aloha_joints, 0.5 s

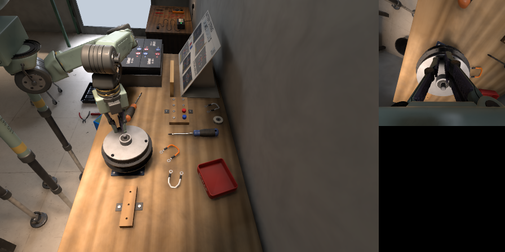R joints -18 104 68 112 68 105 151, 538 -269 118, 0 0 -100, 94 33 0, 12. Torso joints 594. Camera 649 -766 636, 18 66 -73, 98 -19 7
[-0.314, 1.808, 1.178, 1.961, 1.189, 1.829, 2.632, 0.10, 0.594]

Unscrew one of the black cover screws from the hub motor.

[-0.392, 1.962, 1.272, 1.965, 1.092, 1.675, 1.527, 0.04, 0.594]
